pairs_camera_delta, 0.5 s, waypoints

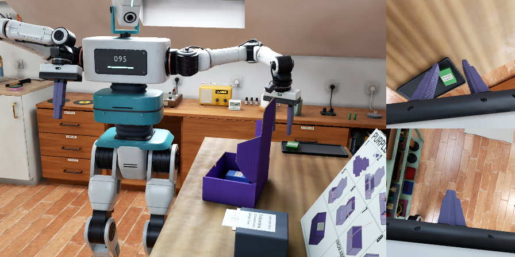R -445 -43 1272, -6 100 -6, -99 -5 10, 0. L 337 5 1486, 7 90 42, -82 -19 54, 55. Base. Camera 1350, 2 -96 -28

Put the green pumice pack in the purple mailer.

R: position x=+0 y=+0 z=+0 grip=+1 | L: position x=+57 y=+0 z=+41 rotation rx=+6.0 ry=-12.3 rz=-7.7 | base forward=+0 left=+0 turn_left=+0.0
